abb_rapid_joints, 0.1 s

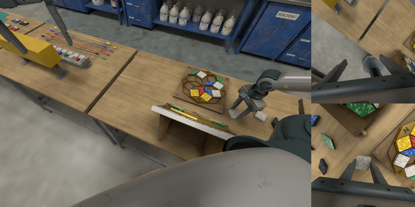R joints 66 97 -105 118 -107 55 -54, 308 -573 79, -1 1 -100, 99 -17 -1, 53. L joints 113 33 -95 92 -71 96 -121, 621 173 469, 0 0 -100, 0 -100 0, 128. Torso joints 864. Base. Head -20 57. Camera 120 -26 735, 51 -19 -84, -34 -94 0
T_ROB_R: MoveAbsJ [66.4,96.5,-104.9,118.2,-107.4,55.4,-53.9], vmax, fine, tool0;
T_ROB_R: g_MoveTo 53.2;
T_ROB_L: MoveAbsJ [112.7,32.9,-95.5,91.7,-70.8,96.4,-121.0], vmax, fine, tool0;
T_ROB_L: g_MoveTo 128.0;
Set_torso [863.7];
Set_base [0.0,0.0,0.0];
Set_head [-20.0,57.0];

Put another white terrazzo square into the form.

T_ROB_R: MoveAbsJ [68.1,89.2,-100.8,108.6,-102.0,59.1,-54.6], vmax, fine, tool0;
T_ROB_R: g_MoveTo 43.1;
T_ROB_L: MoveAbsJ [112.7,33.0,-95.4,91.9,-70.8,96.4,-120.9], vmax, fine, tool0;
Set_base [0.1,0.0,0.0];
Set_head [-19.9,56.9];
